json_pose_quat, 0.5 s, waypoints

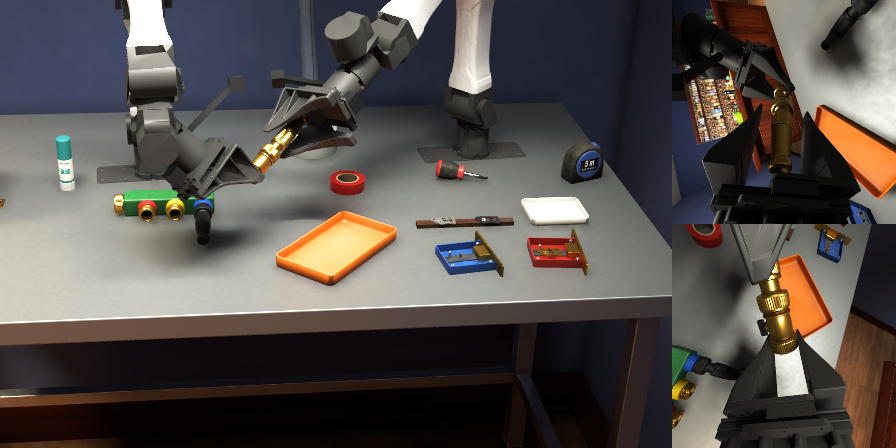R 371 -154 130, 2 68 -73, 83 39 39, 31. L 320 -106 164, 59 -67 -44, -14 45 -88, 54. Camera 1926 -326 873, -87 17 -47, 18 98 2
{"right": {"position": [0.371, -0.154, 0.130], "rotation": [0.165, -0.443, -0.818, -0.328], "gripper": 0.031}, "left": {"position": [0.320, -0.106, 0.164], "rotation": [0.233, -0.222, 0.820, -0.474], "gripper": 0.054}}

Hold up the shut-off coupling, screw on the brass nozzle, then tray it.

{"right": {"position": [0.370, -0.154, 0.129], "rotation": [0.166, -0.443, -0.818, -0.326], "gripper": 0.021}, "left": {"position": [0.321, -0.105, 0.165], "rotation": [0.153, -0.354, 0.770, -0.508], "gripper": 0.015}}
